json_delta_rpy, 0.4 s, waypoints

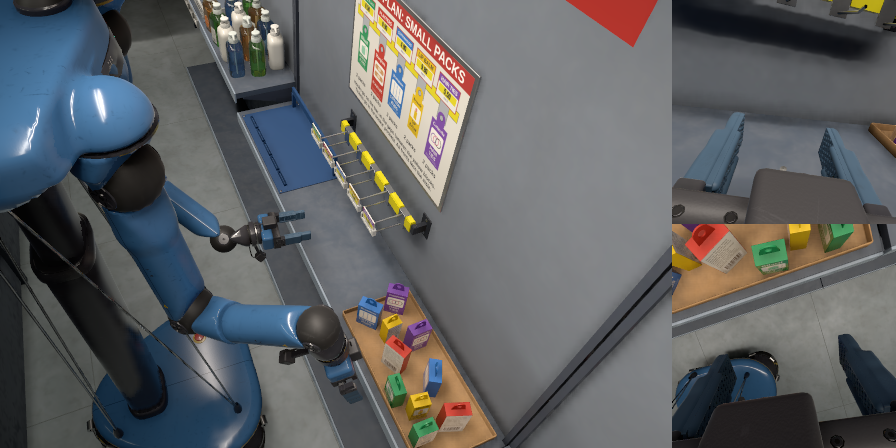R 378 -459 996, 29 -3 -96, -10 -99 0, 94. L 452 40 881, 99 -11 0, -11 -99 0, 69. Base. Camera 153 -857 1988, 26 60 -76, 93 -36 4

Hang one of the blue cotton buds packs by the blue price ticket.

{"right": {"position": {"x": -0.2, "y": -0.1, "z": 0.1}, "rotation": {"roll": 0.1, "pitch": 0.0, "yaw": 0.0}}, "left": {"position": {"x": -0.2, "y": -0.1, "z": 0.1}}, "base": {"forward": -18.7, "left": -83.5, "turn_left": 0.5}}
